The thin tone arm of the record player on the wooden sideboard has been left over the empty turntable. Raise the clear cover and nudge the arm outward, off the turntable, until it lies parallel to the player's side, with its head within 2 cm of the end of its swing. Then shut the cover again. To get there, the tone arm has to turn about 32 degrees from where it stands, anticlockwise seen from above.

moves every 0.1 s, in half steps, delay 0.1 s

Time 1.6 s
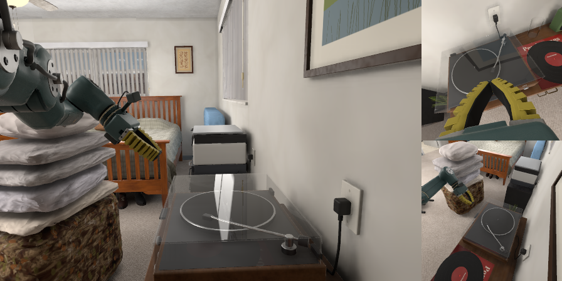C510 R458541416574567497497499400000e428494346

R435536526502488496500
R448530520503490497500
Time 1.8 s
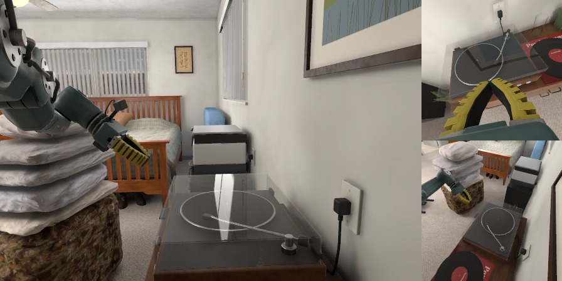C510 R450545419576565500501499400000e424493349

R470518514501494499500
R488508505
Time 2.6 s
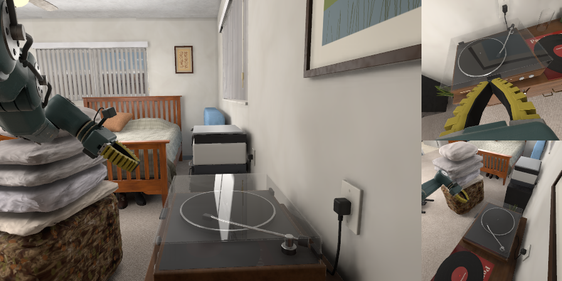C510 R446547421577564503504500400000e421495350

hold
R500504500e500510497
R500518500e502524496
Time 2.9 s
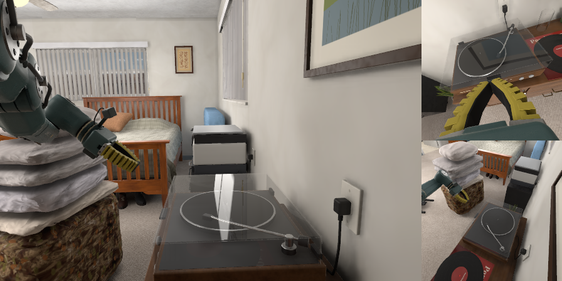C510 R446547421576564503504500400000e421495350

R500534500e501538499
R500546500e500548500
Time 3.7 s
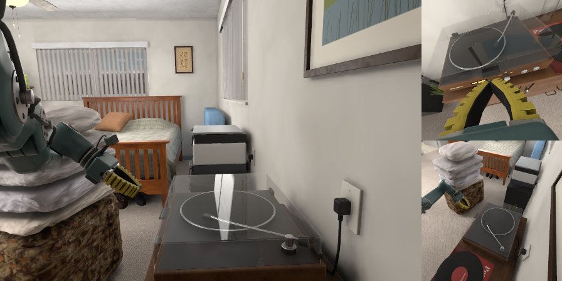C510 R446566421577564503504500400000e421515350

hold
hold
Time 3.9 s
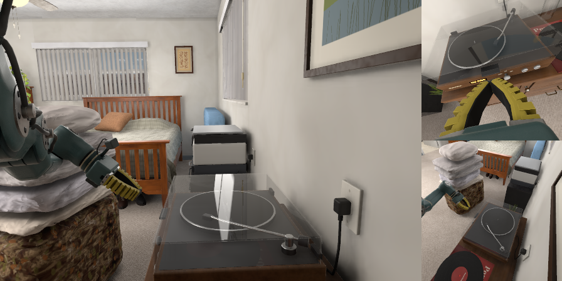C510 R446566421577564503504500400000e421515350

R500502500
hold
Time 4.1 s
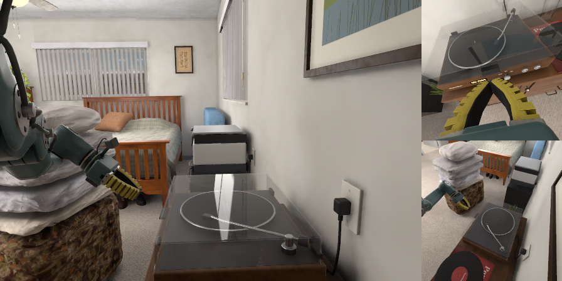C510 R446566421577564503504500400000e421515350

R503508500
R514534501
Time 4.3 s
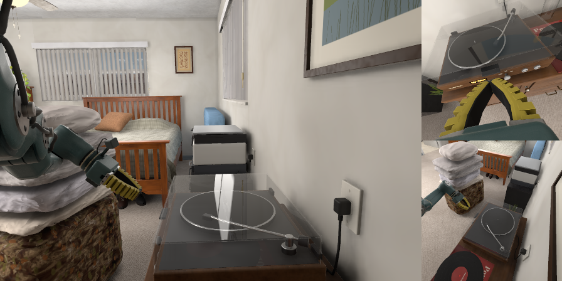C510 R446567421577564503504500400000e421515350

R525560504
R532574506
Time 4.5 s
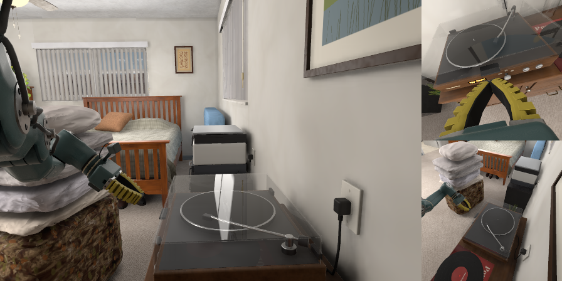C510 R449573422577564503504500400000e422515352

R535574506
R539564505
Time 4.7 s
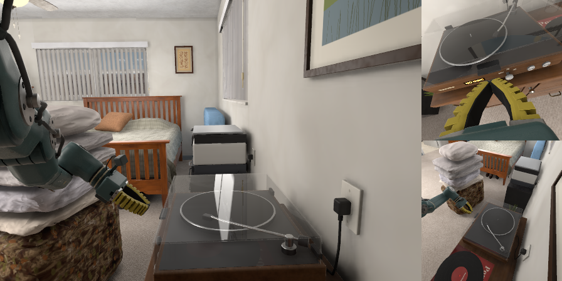C510 R453582422577564502503500400000e423515355

R539550505
R535532503e515508508
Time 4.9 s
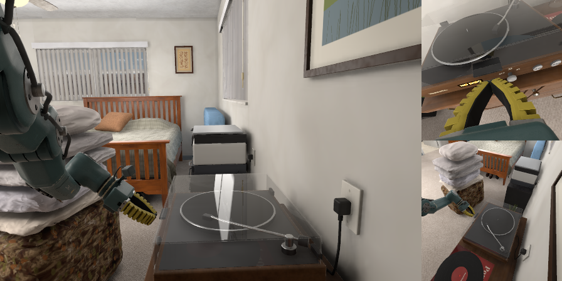C510 R458587422577564502503500400000e424514358

R527512503e517516495
R517492501e513522485
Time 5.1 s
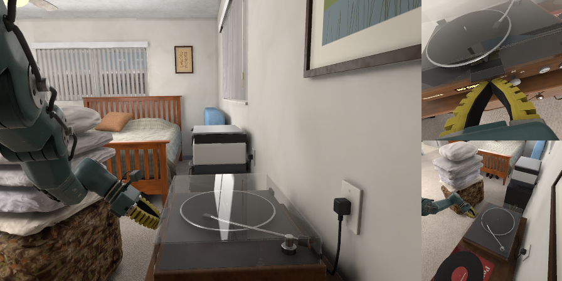C510 R461589422577564503504500400000e426516357

R506472503501500501500e510520478
R500462500500500503500
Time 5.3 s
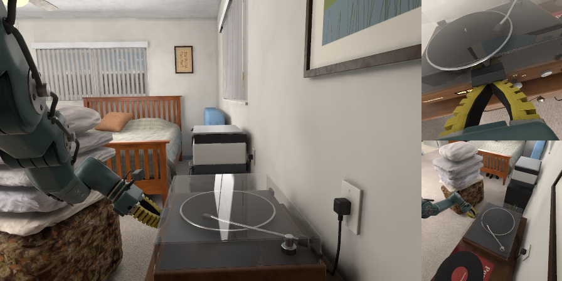C510 R461587423576565503504500400000e427519355

R504444502
R507428502501500504500
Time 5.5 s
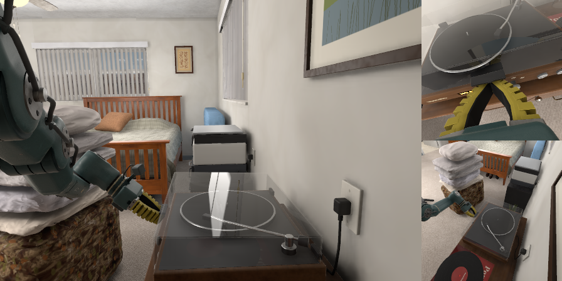C510 R461581423575566503504500400000e428520352

R513414502501500504500
R518400502500500506500
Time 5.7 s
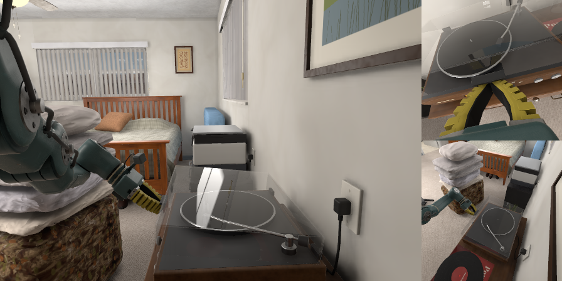C510 R462572423574567503504500400000e430521349

R527394503500500506500
R532392503500502506500
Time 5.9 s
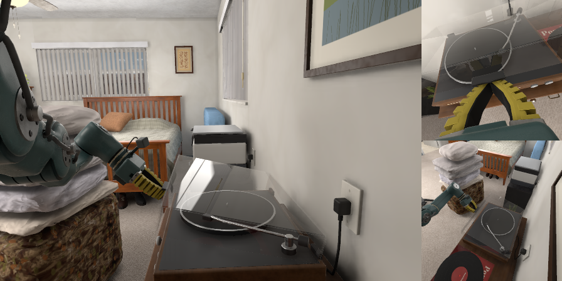C510 R465561423572569503504500400000e432521348

R541396503500502506500
R547398504500500506500
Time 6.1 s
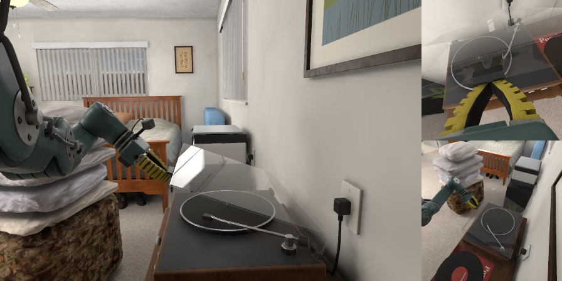C510 R469550423570571503504500400000e434518348

R552402504500500506500
R559404503500502508500
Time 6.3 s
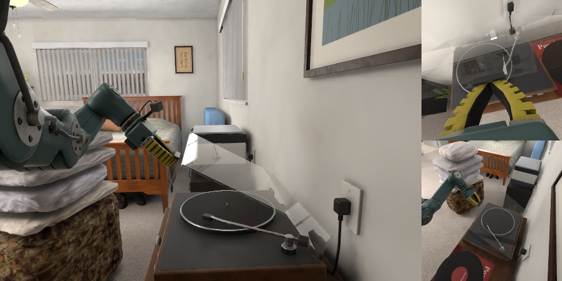C510 R474540423568573503504500400000e436515350

R565408503501500510500
R569414505499500511500
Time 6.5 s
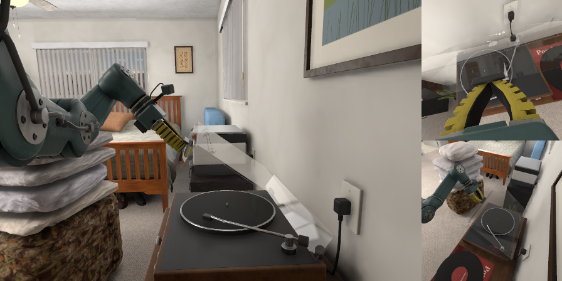C510 R481530423565576503504500400000e439511352

R573420504498500513500
R579424504499500514500
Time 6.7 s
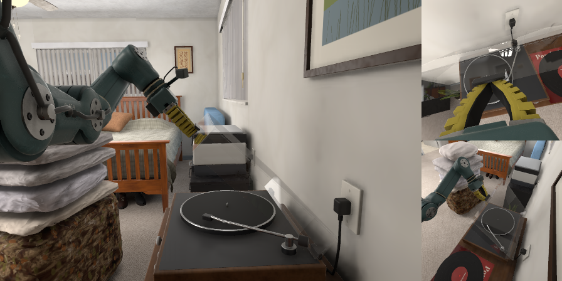C510 R489521424561579502504500400000e444505356

R583430506501500513500
R588436504501500513500
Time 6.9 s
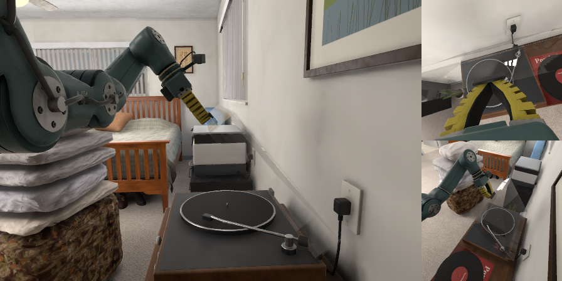C510 R498514424557582502504500400000e449499359

R589442503501500513500
R589450503499500511500
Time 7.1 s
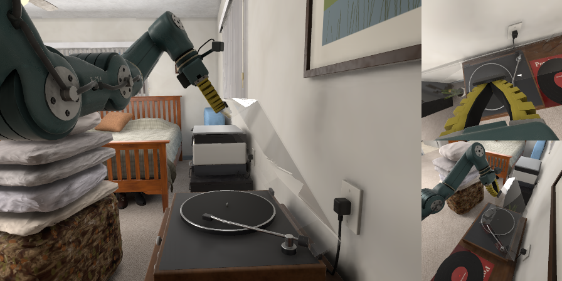C510 R508507424552585502504500400000e455492362

R582458504499500511500
R566470502501500510500
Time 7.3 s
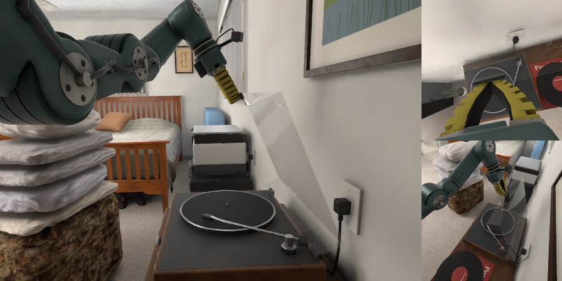C510 R517503425548588502504500400000e461484364

R548480502501500507500
R524490500
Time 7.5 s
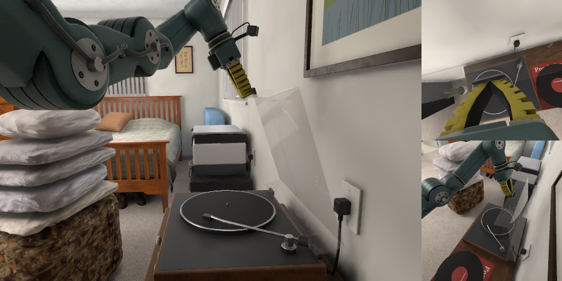C510 R523501425545589502504500400000e465480365

hold
R500500500
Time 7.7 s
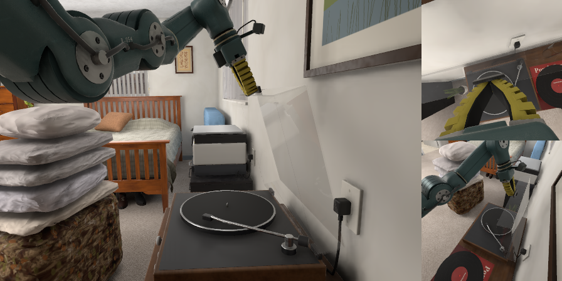C510 R524500425545589502504500400000e466479365

hold
R492502500
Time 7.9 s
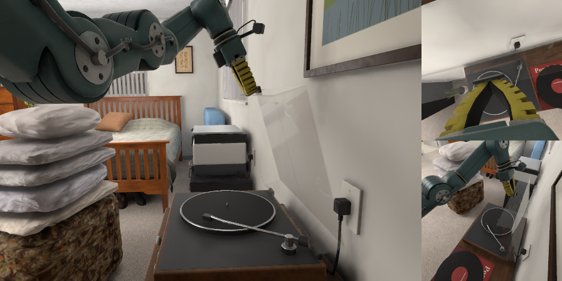C510 R524500425545589502504500400000e466479365

R465508500500500497500
R439522498500500494500
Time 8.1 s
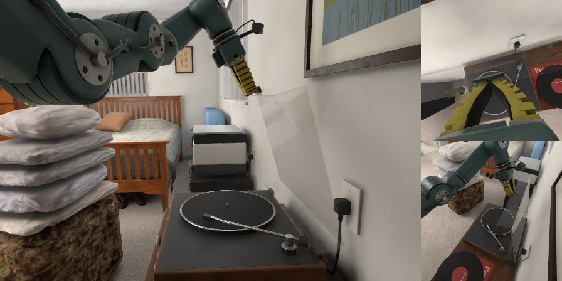C510 R521501425546589502504500400000e464481364

R428546498500500492500
R438566497499500487500
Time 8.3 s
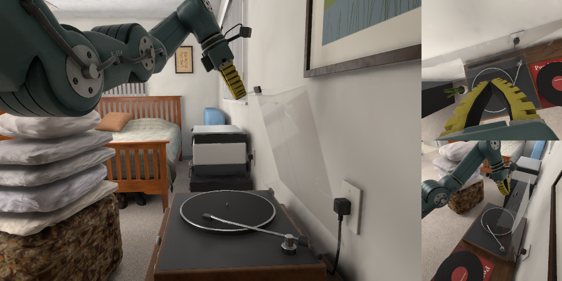C510 R513505425549587503504501400000e459488363

R458586498499500487500
R476596497499502487500
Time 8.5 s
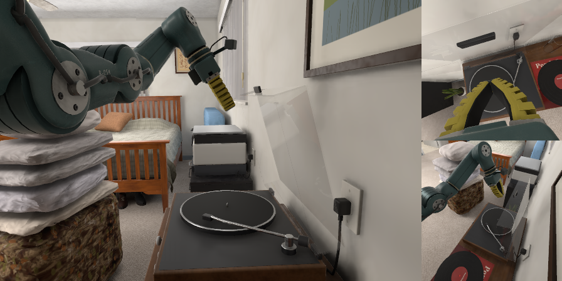C510 R507514424553585502504500400000e454496360

R486600496501500486500
R487602498501500486500
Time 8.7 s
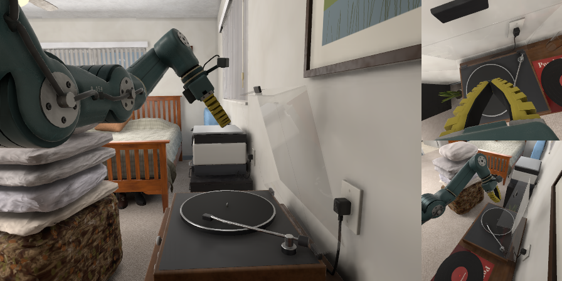C510 R506525424558582502504500400000e452504357

R487602498501500486500
R489600499501500486500
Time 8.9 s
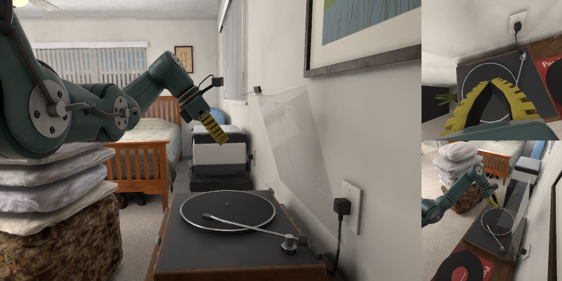C510 R505537424562579502503500400000e450510354

R490602498501500486500
R489602497501500486500
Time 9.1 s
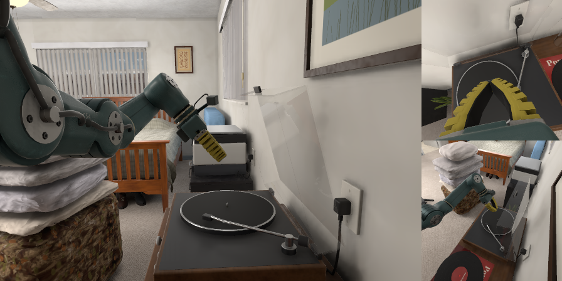C510 R503548424566575502503500400000e449515351

R489600497501498489500
R489598497500498492500
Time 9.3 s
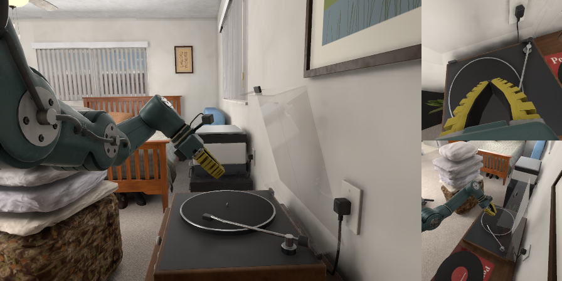C510 R502559423569572502504500400000e448519350

R493590495
R495576494
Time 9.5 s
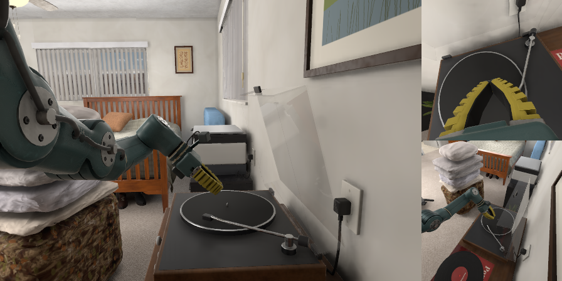C510 R501569423571570502504499400000e447522349

R497556497
R497538497
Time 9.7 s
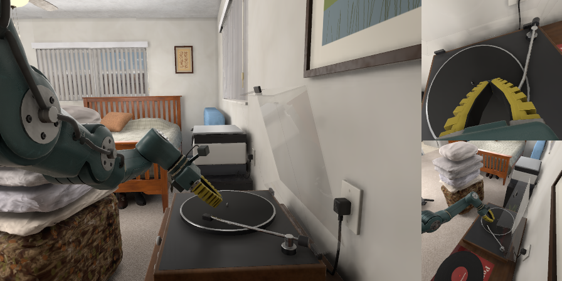C510 R501576422571570502504500400000e447523349

R499518499
hold
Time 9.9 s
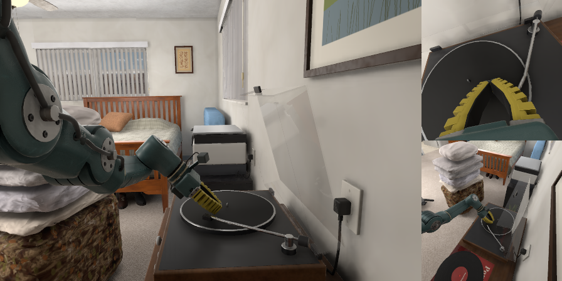C510 R501578422571571502504500400000e447523349

hold
hold
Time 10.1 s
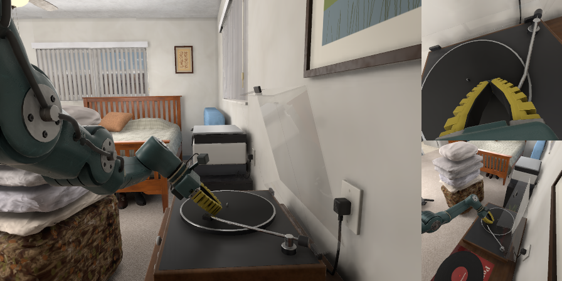C510 R501578422571571503504500400000e447523349

R490500482
R479500462
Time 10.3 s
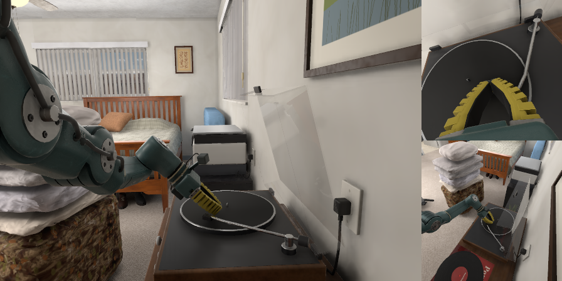C510 R500578421571571503504500400000e446524348

R472504445
R472500442
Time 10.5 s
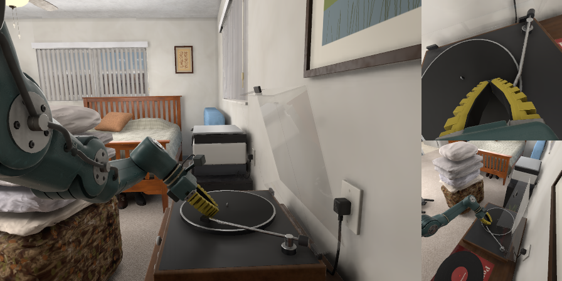C510 R497578415571571503504500400000e445528341

R475500439
R479502435
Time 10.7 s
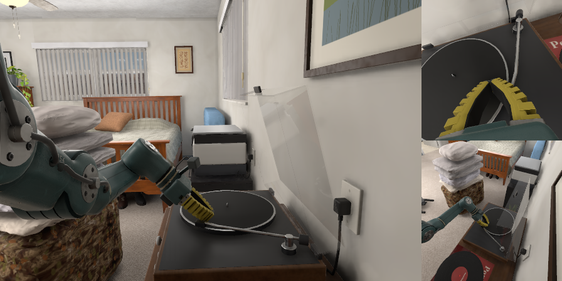C510 R494578408571571503504500400000e444532333

R485500438
R489500443
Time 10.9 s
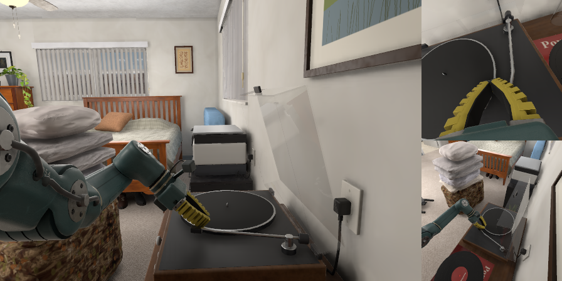C510 R492578401571571503504500400000e444534326

R492500456
R497502467
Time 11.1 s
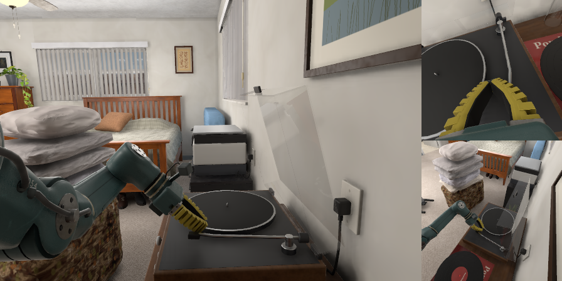C510 R491578396571571503504500400000e444536321

R499500484
hold
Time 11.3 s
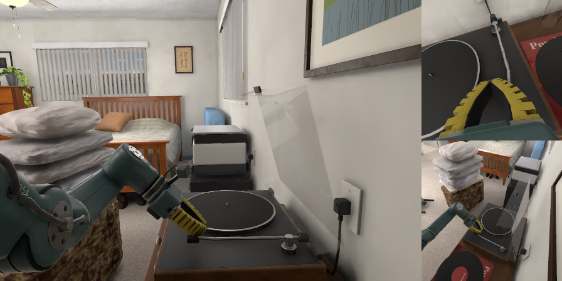C510 R491578394571571503504500400000e444536319

hold
hold
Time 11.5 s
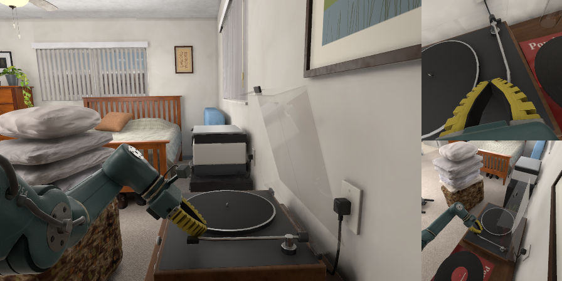C510 R491578394571571503504500400000e444536319

R499474511
R502446523
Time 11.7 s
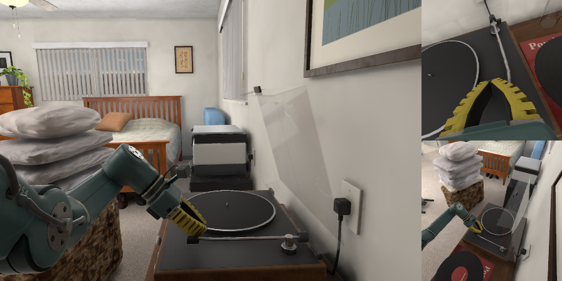C510 R491576394571571503504500400000e444536320

R511422527
R523410517500500503500
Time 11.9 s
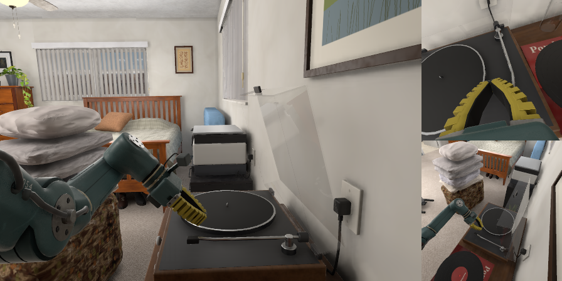C510 R492568397571571503504500400000e444534323

R531404510
R534404507500500503500
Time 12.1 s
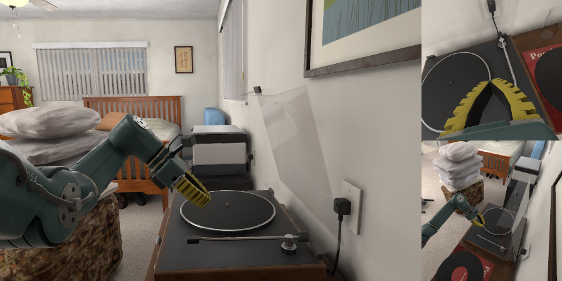C510 R495557399570572503504500400000e445531325

R535402506
R535400509500502503500
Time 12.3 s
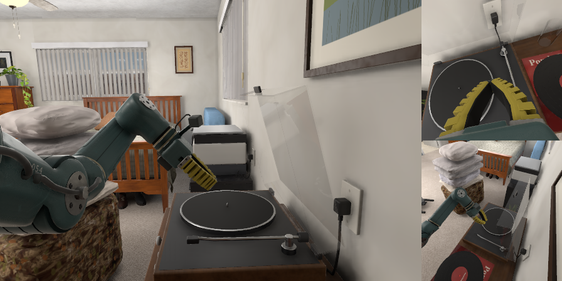C510 R499546399569572503504501400000e446528329

R535402509
R536404507500500503500
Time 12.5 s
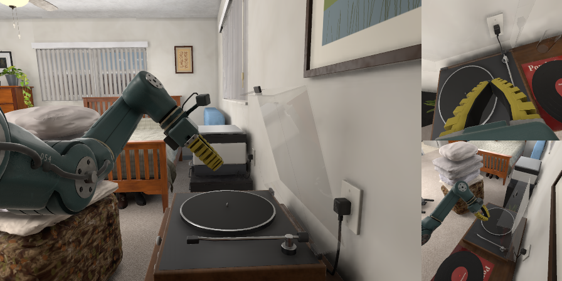C510 R503535400568573503504501400000e448523334

R535404506
R535402506500500503500
